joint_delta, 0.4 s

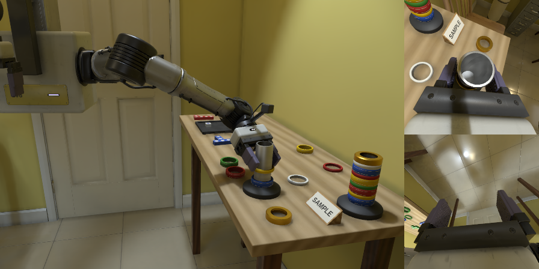R joints 107 5 -85 91 108 -96 88, 441 84 274, 0 0 -100, 0 -100 0, 94. L joints 100 19 114 101 144 76 -116, 409 715 85, 75 35 -55, 42 -91 -1, 57. Torso joints 229. Base. Camera 1143 534 394, -95 3 -31, 3 100 1

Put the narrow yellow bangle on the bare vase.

L471511529487534504483515 B500500500
